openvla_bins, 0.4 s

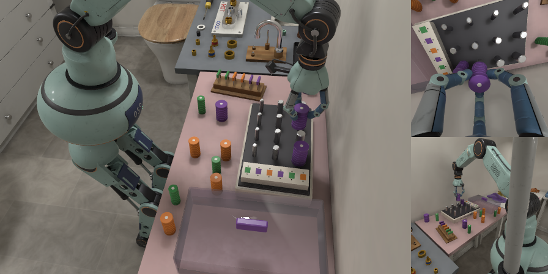R 245 -65 905, 5 67 74, 81 -46 36, 30, tips 0 -23 146, 20 12 146, -19 11 146. Base. Camera 814, -7 -67 -74

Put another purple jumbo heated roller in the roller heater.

133 129 126 128 130 130 27 128 128 128 128 128 128 128 128 128 128 128 128
